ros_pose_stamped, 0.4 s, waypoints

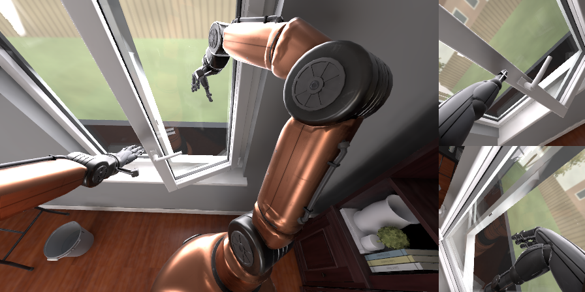R 467 -365 1539, 0 0 -100, 100 0 0, 81, tips 13 -10 103, 18 89 104, 3 90 105, -11 90 102. L 483 -42 1358, 5 -7 -100, -82 57 -9, 24, tips 46 -87 62, 22 -118 84, 3 -129 85, -15 -122 81. Camera 38 -53 1837, 48 -45 -75, -68 -73 0
right_pose: {position: {x: 0.4668, y: -0.3653, z: 1.5390}, orientation: {x: -0.707, y: -0.707, z: 0.000, w: 0.000}}
right_gripper: {position: 0.0806}
right_thumb: {thumb_x: 0.0125, thumb_y: -0.0103, thumb_z: 0.1033}
right_index: {index_x: 0.0178, index_y: 0.0890, index_z: 0.1043}
right_middle: {middle_x: 0.0033, middle_y: 0.0896, middle_z: 0.1053}
right_ring: {ring_x: -0.0106, ring_y: 0.0899, ring_z: 0.1022}
left_pose: {position: {x: 0.4832, y: -0.0416, z: 1.3577}, orientation: {x: -0.462, y: 0.886, z: -0.045, w: 0.007}}
left_gripper: {position: 0.0241}
left_thumb: {thumb_x: 0.0465, thumb_y: -0.0869, thumb_z: 0.0624}
left_index: {index_x: 0.0222, index_y: -0.1183, index_z: 0.0843}
left_middle: {middle_x: 0.0032, middle_y: -0.1289, middle_z: 0.0853}
left_ring: {ring_x: -0.0150, ring_y: -0.1215, ring_z: 0.0814}

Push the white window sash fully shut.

right_pose: {position: {x: 0.4666, y: -0.3662, z: 1.5386}, orientation: {x: -0.707, y: -0.707, z: 0.000, w: 0.000}}
left_pose: {position: {x: 0.4658, y: -0.0723, z: 1.3071}, orientation: {x: -0.393, y: 0.914, z: -0.092, w: 0.034}}
left_gripper: {position: 0.0235}
left_thumb: {thumb_x: 0.0458, thumb_y: -0.0877, thumb_z: 0.0630}
left_index: {index_x: 0.0228, index_y: -0.1204, index_z: 0.0816}
left_middle: {middle_x: 0.0032, middle_y: -0.1284, middle_z: 0.0858}
left_ring: {ring_x: -0.0152, ring_y: -0.1219, ring_z: 0.0821}
